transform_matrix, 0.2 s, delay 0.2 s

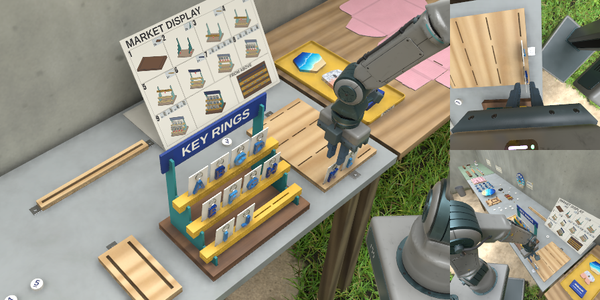R 225 -282 899, 3 -5 -100, -64 77 -5, 18. Base. Camera 516 672 1895, -2 -70 -71, -100 3 0
matrix: -0.770 -0.638 0.030 0.225 -0.638 0.768 -0.046 -0.282 0.006 -0.055 -0.998 0.899; gripper: 0.018
base: 0.000 0.000 0.000

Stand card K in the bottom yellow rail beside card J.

matrix: -0.770 -0.637 0.030 0.226 -0.638 0.769 -0.046 -0.284 0.006 -0.055 -0.998 0.868
